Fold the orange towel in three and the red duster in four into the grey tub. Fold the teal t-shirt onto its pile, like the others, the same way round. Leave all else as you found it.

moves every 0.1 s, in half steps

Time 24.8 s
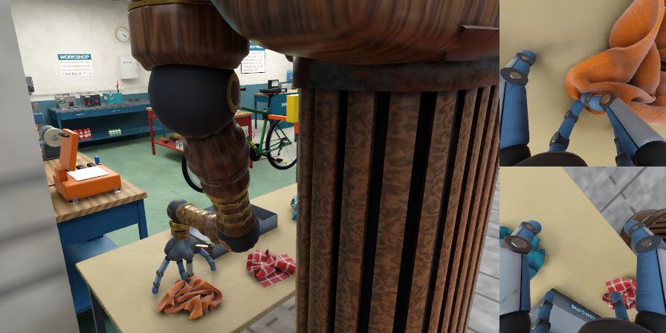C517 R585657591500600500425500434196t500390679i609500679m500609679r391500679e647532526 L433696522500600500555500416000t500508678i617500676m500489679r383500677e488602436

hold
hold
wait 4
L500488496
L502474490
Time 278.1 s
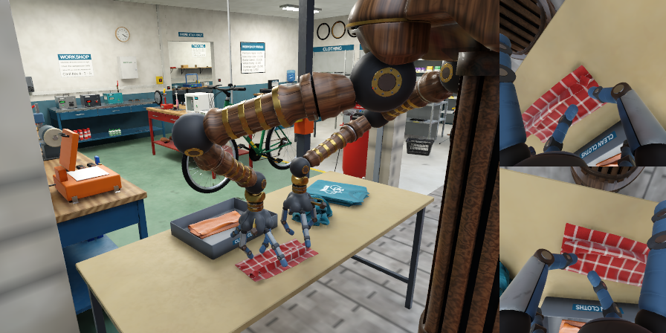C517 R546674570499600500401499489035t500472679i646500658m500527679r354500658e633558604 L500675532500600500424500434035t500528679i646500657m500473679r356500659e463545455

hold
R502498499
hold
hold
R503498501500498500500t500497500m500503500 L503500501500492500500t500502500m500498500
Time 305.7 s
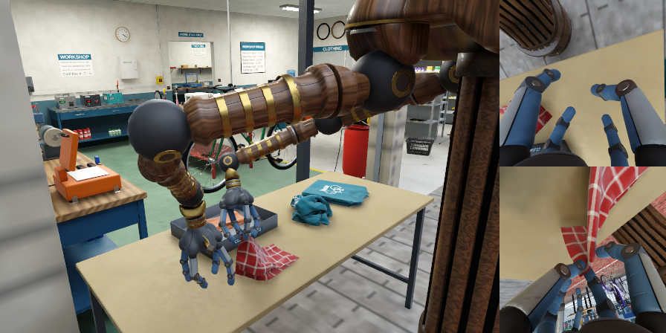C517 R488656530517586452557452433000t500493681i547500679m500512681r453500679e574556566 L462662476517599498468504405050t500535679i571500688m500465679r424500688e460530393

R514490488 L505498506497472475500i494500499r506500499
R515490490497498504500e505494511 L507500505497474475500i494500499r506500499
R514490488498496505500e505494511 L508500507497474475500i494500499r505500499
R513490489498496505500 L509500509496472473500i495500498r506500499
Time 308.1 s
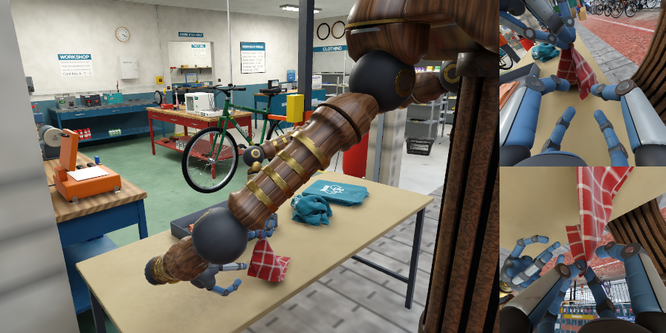C517 R504646516506585448576462448000t500493681i547500679m500512681r453500679e594556587 L483669499575534557566455440050t500535679i548500679m500465679r453500679e483582394

R509496496499498503500 L515506513499488489500
hold
hold
L503498501500500500500
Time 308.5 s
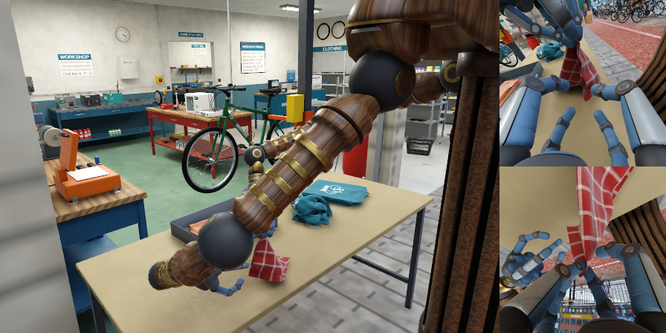C517 R505646516506585448577463448000t500493681i547500679m500512681r453500679e595556587 L483670501574531560567453442050t500535679i548500679m500465679r453500679e485585394

hold
L504498500
hold
hold
hold
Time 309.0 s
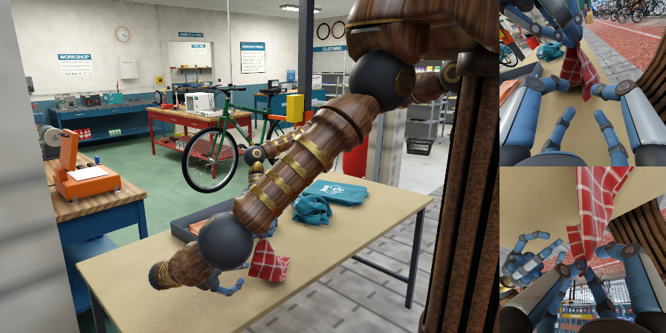C517 R505646516506585447577463448000t500493681i547500679m500512681r453500679e595556587 L484670501574531560567453442050t500535679i548500679m500465679r453500679e486585394

hold
hold
L510502506501508502500
L518506514501516502500
L524512522503526501500
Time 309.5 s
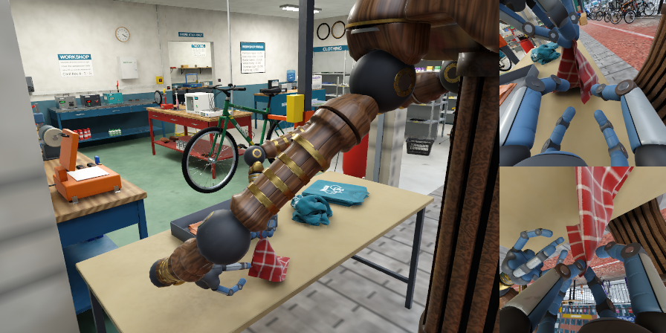C517 R505646516506585448577463448000t500493681i547500679m500512681r453500679e595556587 L486672502579531554562453437050t500535679i548500679m500465679r453500679e484585399

L529514528504532503500
L535514530502524504500
L536512524501514502500e494504552
L537510517e500506531
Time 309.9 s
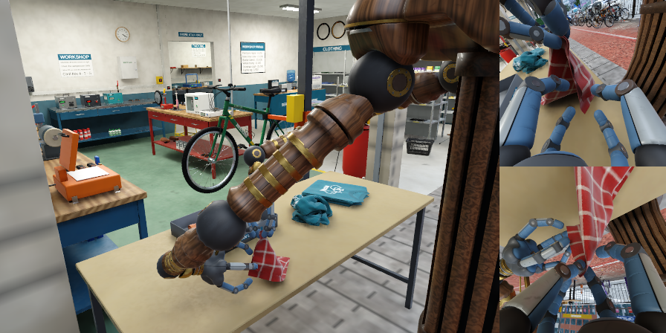C517 R505646516506585447577462448000t500493681i547500679m500512681r453500679e595556587 L493675508586531541551455427050t500535679i548500679m500465679r453500679e482586414

L536508514501502502500
L531506509
L523504506
L513502503
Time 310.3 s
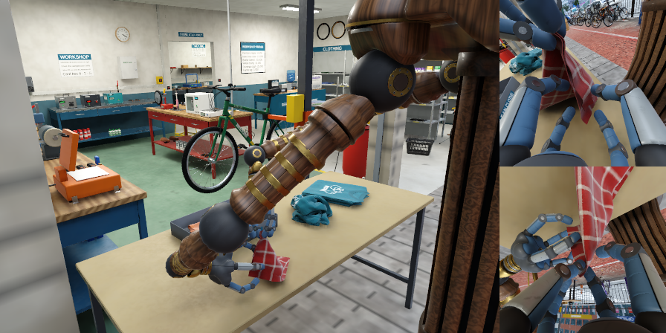C517 R505646516506585448577463448000t500493681i547500679m500512681r453500679e595556587 L499677510586531541551456426050t500535679i548500679m500465679r453500679e483588414

hold
hold
hold
hold
hold
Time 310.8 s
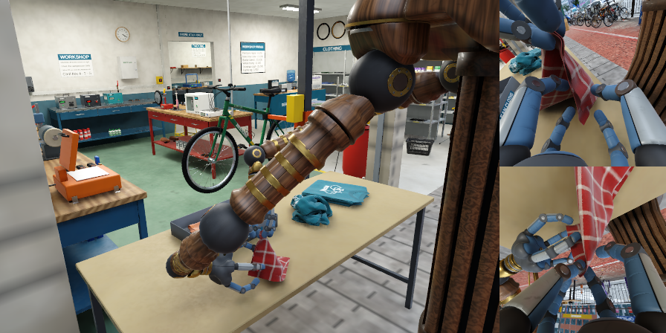C517 R505646516506585447577463448000t500493681i547500679m500512681r453500679e595556587 L499677510586531541551456426050t500535679i548500679m500465679r453500679e483588414

L503498501
hold
hold
Lt500493500m500508500
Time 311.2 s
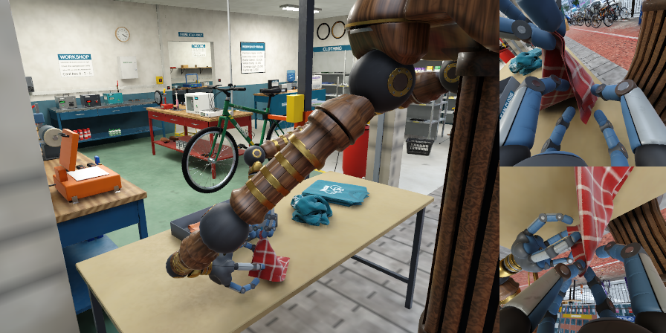C517 R505646516506585447577463448000t500493681i547500679m500512681r453500679e595556587 L498677510586531541551456426050t500535679i548500679m500465679r453500679e483588414

Lt500488501m500507501
Lt500486499m500511497
Lt500484497m500513496
Lt500481493m500513494
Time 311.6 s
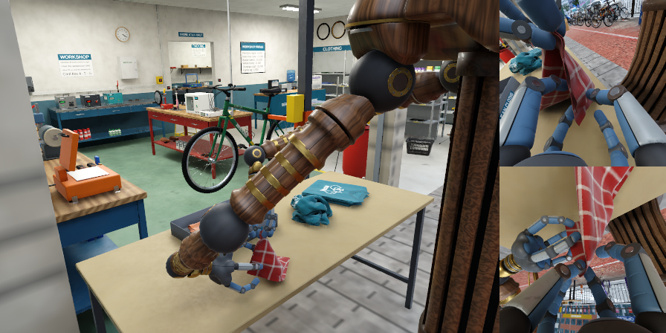C517 R505646516506585447577463448000t500493681i547500679m500512681r453500679e595556587 L499677510586531541551456426024t500519678i548500679m500476677r453500679e483588414

Lt500481492m500512495
Lt500481490m500512495
Lt500483491m500511496
hold
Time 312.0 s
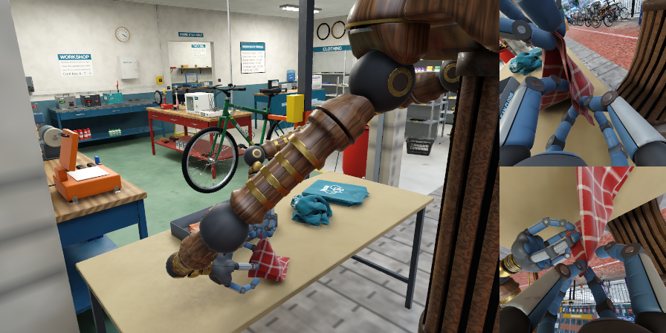C517 R505646516506585447577463448000t500493681i547500679m500512681r453500679e595556587 L498677510586531541551456426000t500503673i548500679m500484675r453500679e483588414

Lm500512494
Lt500487490
Lt500489491
Lt500489492
hold
Lm500513494
R504496500 L504496500
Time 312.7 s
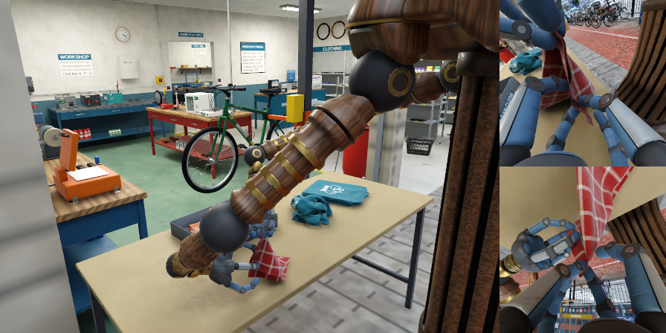C517 R505646516506585447577463448000t500493681i547500679m500512681r453500679e595556587 L499677510586531541551456426000t500503675i548500679m500483675r453500679e483588414

R508490507499504503500 L503488501499500503500
R512482514496510506500 L503476501t500488491m500514493
R517472525494514510500 L504462505498500505500
R522464531493516512500e564500540 L506454508497500508500m500514492e477470480
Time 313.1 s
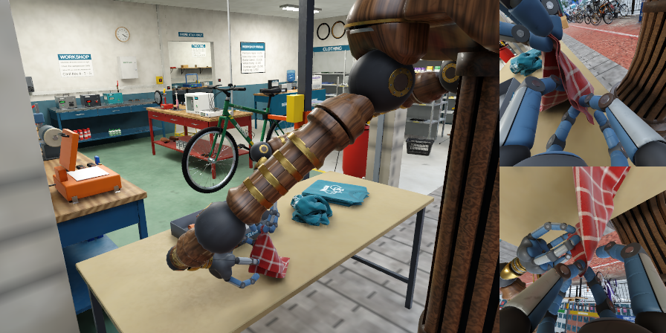C517 R506642520497583445574465443000t500493681i547500679m500512681r453500679e602556592 L499671511585534540553456427000t500503675i548500679m500484676r453500679e482586410

R524462535491518513500e569500540 L505450511499502507500e475466486
R524462535491518513500 L506448513499502507500
R524462535494520510500 L506446517499502512500
R527460536497520508500 L507444519498502514500
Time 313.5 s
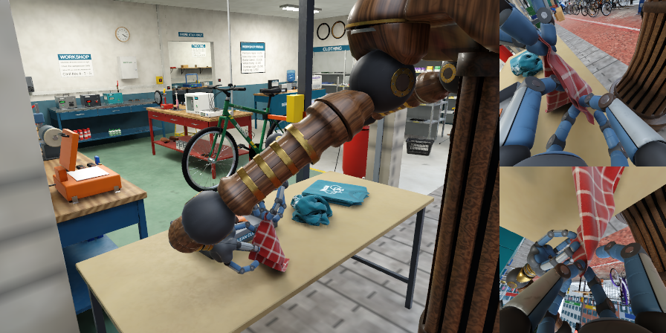C517 R511633528481580443568469434000t500493681i547500679m500512681r453500679e619556601 L500660514582542539555460427000t500503675i548500679m500484676r453500679e476577405

R530460539499522507500e566484530 L509442522496500515500e470450493
R533460540498522505500 L511438526496500515500e467446501
R533458540498522505500 L511436528498502514500e468448507
R530458539500522504500 L511436528498502514500
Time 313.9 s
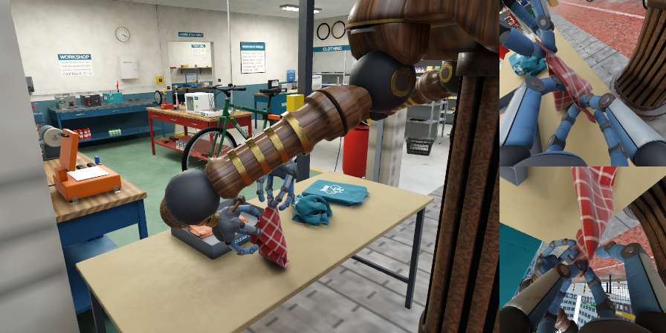C517 R517624537468578447557471423000t500493681i547500679m500512681r453500679e635552608 L501647520577552537559464427000t500503675i548500679m500484676r453500679e469565403

R527456538501520502500 L511434528497502517500
R525456537499520498500 L509432527496502520500
R523456538501520497500 L509432527496502520500e466424526
R523454538502520495500 L511430528496502520500e467418532
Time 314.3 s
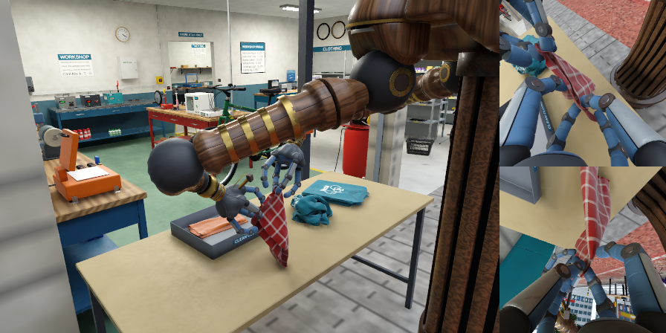C517 R521615545461579453544471415000t500493681i547500679m500512681r453500679e646546611 L503633526569564534562471427000t500503675i548500679m500484676r453500679e462550405

R523456538502518495500 L511428530496502520500e469416537
R521458539500518496500 L508430530496502520500
R515458539500518496500e520464510 L506432530496502520500
R510458539501518493500 L503432534494502521500
